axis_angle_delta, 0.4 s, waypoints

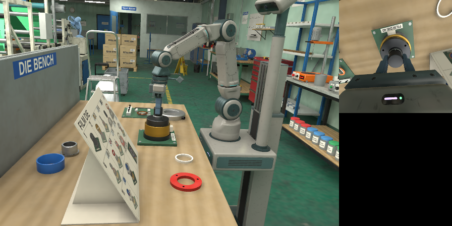R 429 167 137, 1 0 -100, 15 99 0, 39. Base. Camera 499 1352 471, -10 -96 -28, -99 8 6

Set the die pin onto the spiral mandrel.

position: 0.0 0.0 0.0; rotation: 0.01 0.01 -1.00 51.6; gripper: 2.9
base: 0.0 0.0 0.0
